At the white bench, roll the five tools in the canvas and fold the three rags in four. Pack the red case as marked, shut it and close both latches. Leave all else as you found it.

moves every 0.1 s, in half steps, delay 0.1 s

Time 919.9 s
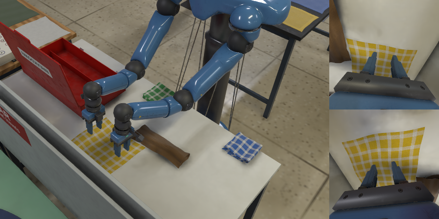C546 R428808508493599492566510574042e471775577 L462808477493599493433490426042e528774525

R500504497501500498500 L497514500502500497500
R500508497504502498500 L493528499504500495500
R498512496504502498500 L488540496505500494500
R499516494504500495500 L488548493505500494500
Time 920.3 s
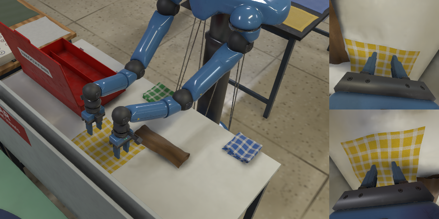C546 R428809507494600494567508574042e471774576 L461812477495600495433493426042e528773525

R499518492504500495500 L489552494507500495500
R499520492505500497500 L491550498507498495500
R502522494505500497500 L494540498
R502516497502500497500 L497528500501500498500
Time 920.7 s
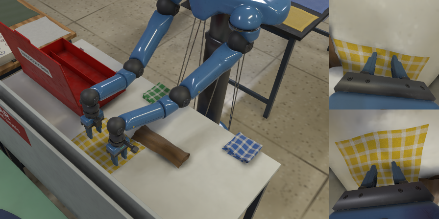C546 R427814506498600498567503574042e470771574 L459824476500600500434500425042e524766522

R503508500 L500512500
hold
L500500500
R500500500
hold
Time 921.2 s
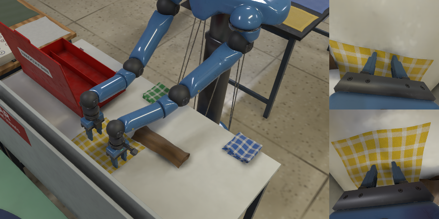C546 R428816505499600498567502574042e469769574 L458826476501600500433500425042e523763522

hold
L502502501
L502504501
hold
L502506501500500500493
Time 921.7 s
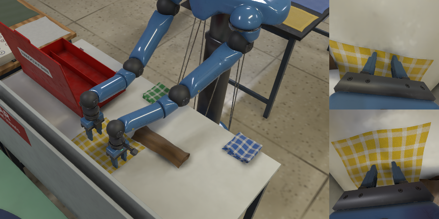C546 R428816505499600498567502574042e469769574 L458827476500600500433500425042e523764522

hold
L502508501
L500508500501500498504
hold
hold
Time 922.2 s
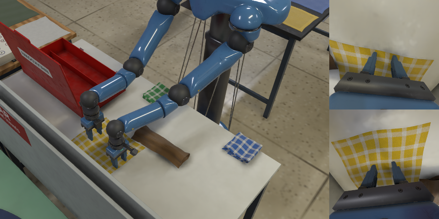C546 R428815505499600498567502574042e469769574 L458827475501600500433500425042e523763522

hold
L502508501500500500510
L502508501500500500494
L503508502501500498490
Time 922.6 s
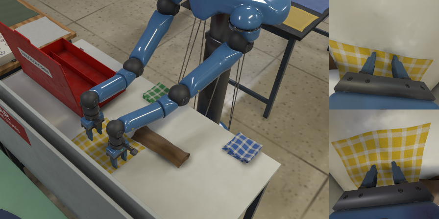C546 R428816505499600498567502574042e469769574 L458827475500600499434500425045e523763522

L503508502501500498490
L502506501500500500490
hold
L502508501
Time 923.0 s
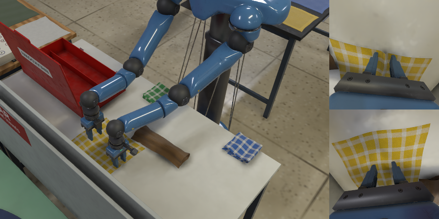C546 R428816505499600498567502574042e469769574 L458827476501600499433500425035e523763522

hold
L502508501503500500495
L501508498503500500490
L501508498500500500500
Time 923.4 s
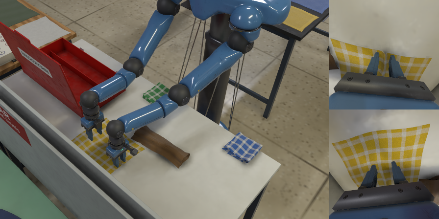C546 R428815506499600498567502574042e469769574 L458827476500600500434500425024e523763522

L502508501500500500510
hold
L502506501
hold
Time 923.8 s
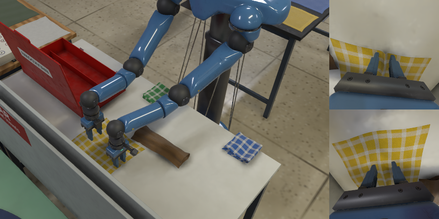C546 R428816505499600498567502574042e469769574 L458827475500600500433500425032e523763522

L502506501500500500492
hold
hold
hold
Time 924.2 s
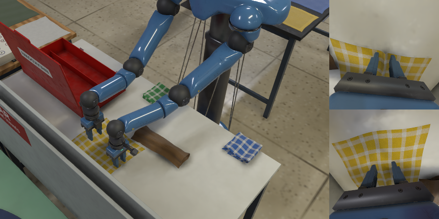C546 R428816505499600498567502574042e469769574 L458827475500600500433500425027e523764522

hold
L502508501
L502508501501500498496
hold
L500506500500500500494
